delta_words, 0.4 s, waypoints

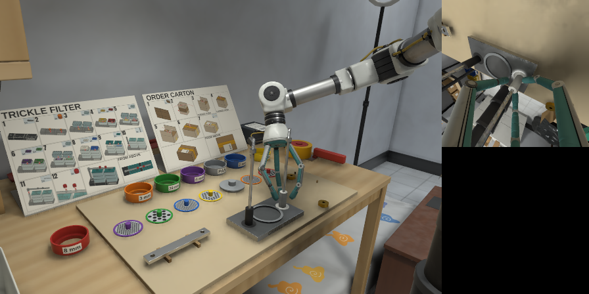R 181 421 794, 9 85 -53, 88 18 43, 35, tips 0 -23 200, 21 13 199, -21 12 200. Base. Camera 1301, 1 33 94, 100 -2 0

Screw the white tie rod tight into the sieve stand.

R right 0 tipaway 0 close 32t500529492i469482489m532482489 B500500500
